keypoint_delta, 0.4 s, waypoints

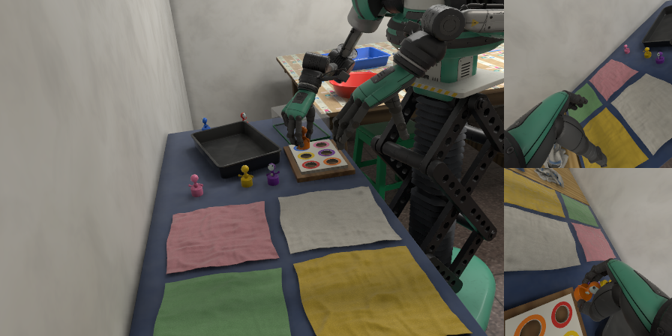R 92 486 1130, 0 100 0, -66 0 -76, 27, tips 15 25 124, 23 67 125, 6 66 125, -10 43 56, -22 42 51. L 186 323 734, 0 100 1, 100 0 -6, 96, tips 15 12 123, 21 -106 124, 4 -106 125, -13 -107 122, -28 -104 102. Base. Camera 608, -5 44 90, 99 11 0

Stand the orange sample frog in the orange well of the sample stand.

R573510531489499490514500509t501513497i499493498m500494498r500500500l500500500 L500500500
